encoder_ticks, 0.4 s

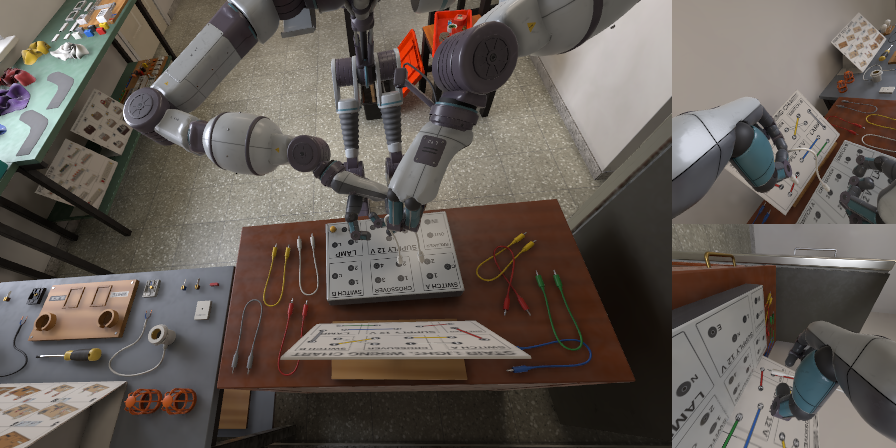R joints 94 52 -85 124 24 -31 -15, 711 -20 155, 86 11 -49, -9 99 5, 19, tips 25 31 134, 26 85 135, 9 54 93. L joints -34 141 63 109 74 -41 52, 764 29 320, 16 -8 -98, -85 50 -18, 0, tips 24 -48 134, 28 -64 136, 9 -56 79. Torso joints 463. Base. Camera 1030 -27 799, -49 -12 -86, 3 99 -16
3118,2638,1085,3456,2323,1699,1882,19,25,31,134,26,85,135,9,54,93,1666,3651,2759,3292,2888,1587,2642,0,24,-48,134,28,-64,136,9,-56,79,463,0,0,2048

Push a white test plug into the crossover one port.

3108,2555,1091,3360,2309,1709,1879,11,25,34,134,27,77,135,9,54,92,1665,3650,2759,3292,2889,1588,2641,0,25,-57,129,30,-55,130,9,-56,78,463,0,0,2048
